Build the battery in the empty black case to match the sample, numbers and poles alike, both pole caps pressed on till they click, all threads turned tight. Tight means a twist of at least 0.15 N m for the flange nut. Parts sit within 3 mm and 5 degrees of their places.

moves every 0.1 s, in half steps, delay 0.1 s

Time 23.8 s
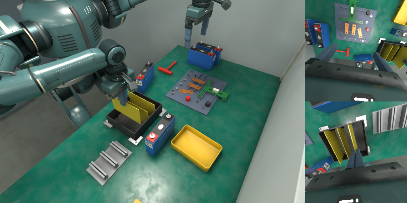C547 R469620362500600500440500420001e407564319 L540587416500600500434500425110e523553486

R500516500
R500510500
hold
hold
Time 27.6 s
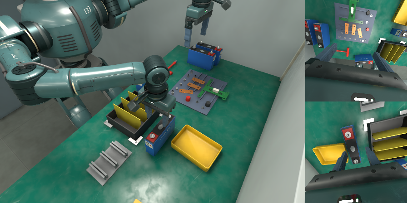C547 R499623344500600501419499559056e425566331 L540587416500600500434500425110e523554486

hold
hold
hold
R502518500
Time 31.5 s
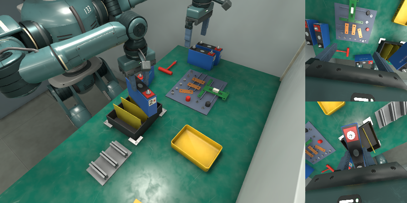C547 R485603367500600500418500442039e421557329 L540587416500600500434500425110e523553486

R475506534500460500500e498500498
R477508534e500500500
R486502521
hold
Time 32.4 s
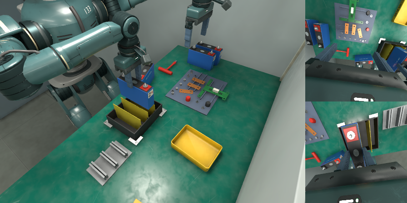C547 R479606375500600500440500420039e421559328 L540587416500600500434500425110e523553486

R498536502
R498540502
R498530500
R498520500
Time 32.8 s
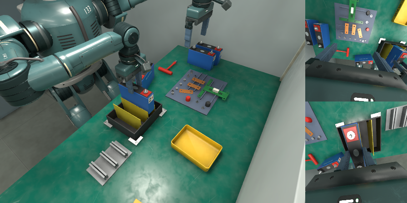C547 R479614376501600500441500419039e421563327 L540587416500600500434500425110e523553486

R500524500
R498536502e502516500
R498540500498500500500e502518500
R500538500e502518500
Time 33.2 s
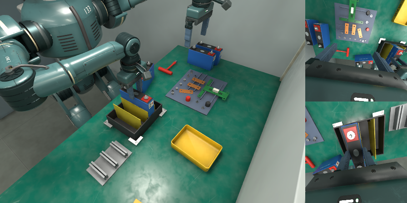C547 R479623376501600500441500419039e421567327 L540587416500600500434500425110e523553486

R498530500e500510500
R498516500e500506500 Le498498500
R498502500e500502500
Re500496500
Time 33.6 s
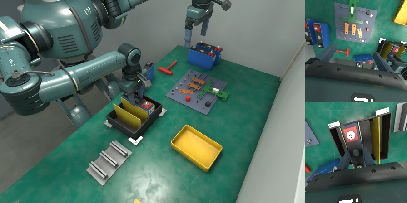C547 R479631376501600499440500420039e421571327 L540587416500600500434500425110e523553486

hold
hold
R500494500500500500507
hold
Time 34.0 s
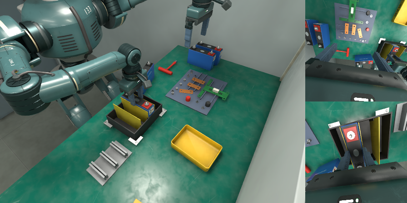C547 R479631376501600499441500420039e421571327 L540587416500600500434500425110e523553486

R500502500500500500510
R500502500500500500507
R498500500
R498478500
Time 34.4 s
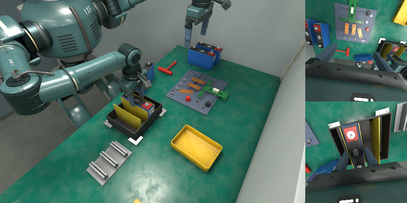C547 R479631376501600499440500420046e421571327 L540587416500600500434500425110e523553486

R496454496
R482448479
R464452459
R442462435
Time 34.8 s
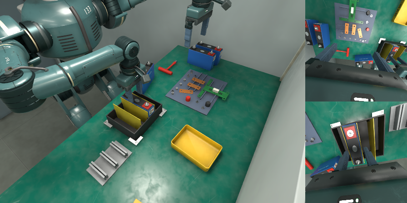C547 R477623374501600499440500420046e419567326 L540587416500600500434500425110e523553487

R429472420
R423480414
R420484412e391492465
R420486412
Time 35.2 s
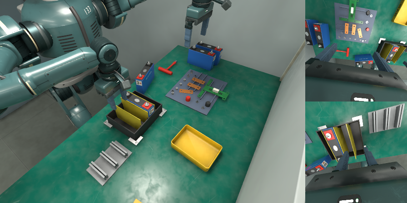C547 R463616357502600500440501420046e399565316 L540587416500600500434500425110e523553487

R420488410500500502500
R420490410
R420490412
R420490412
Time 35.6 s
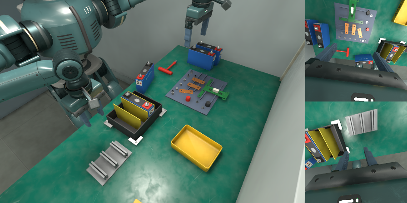C547 R445613337501600500441501420046e374565311 L540587416500600500434500425110e523553487

R422490412500500502500
R422490412
R423490414
R431492424498500502500
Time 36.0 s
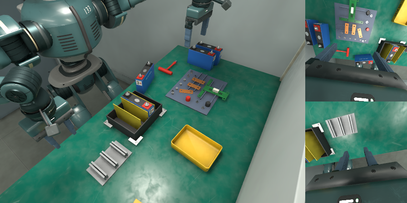C547 R428611318501600500441501419046e353568314 L540587416500600500434500425110e523553487

R445494438
R471496466
R491498491
hold
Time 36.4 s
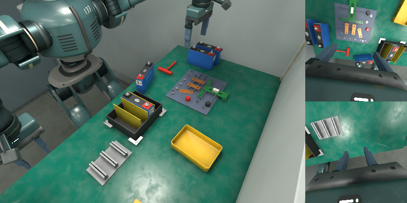C547 R417610305501600500441501419046e343569317 L540587416500600500434500425110e523553487

hold
L512500521
L526502542500496500460
L528510548500476500460
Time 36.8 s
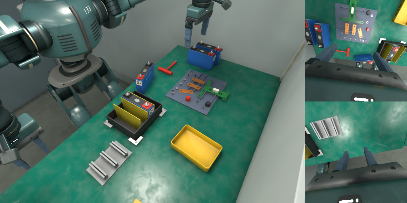C547 R416610304500600500441500419046e343569317 L541587417500600500434500425110e523553488

L525516540500452500460
L521516534502436500500
L519516533502428500500
L519516533500426500500
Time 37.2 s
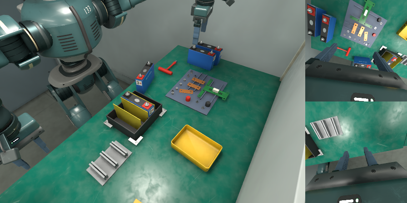C547 R417610305500600500441500419046e343569317 L546590427500600500461500408110e522556495

L521518532500428500460
L521520536500428500460
L523520538500426500500e492506527
L525522540502424500500e490504527
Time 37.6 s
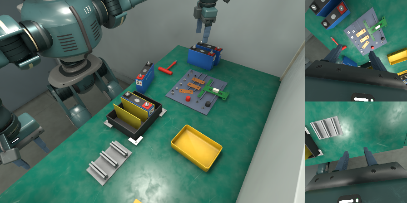C547 R417610305500600500441500419046e343569317 L550593433500600500510500400082e521559501

Re498492502 L526524542502426500500
L526526546500426500500
L528526548500426500500
L528528546500426500500
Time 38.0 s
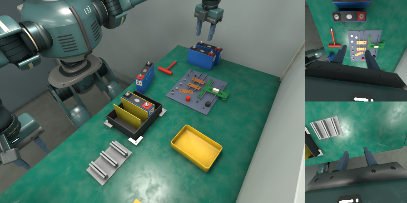C547 R417610305500600500441500419046e343568317 L556599442500600500563500422056e519561507

L528528544502426500500
L526526544502426500500
L526526542500426498500
L523526540500426498500
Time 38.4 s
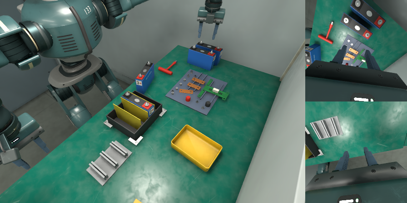C547 R417610305500600500441500419046e343568317 L563605454499600500597501476056e517564512

L521522538502426500500
L521522534502426500500e493498511
L521522532500426500500e495502510
L519520531500426500500e493504511
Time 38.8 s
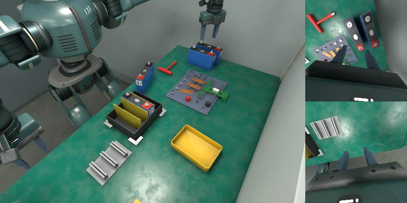C547 R417610305500600500441500419046e343568317 L568611462500600500595500532056e515566515

L519522531500430500500
L523528538500446498500
L526536548502464498500
L524540542502482500500
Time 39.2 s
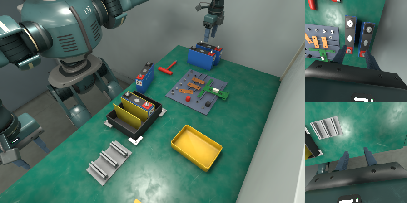C547 R417610305500600500441500419046e343568317 L572616470500600500567500574056e514567518

L519536531
L509520515500500500500
hold
hold
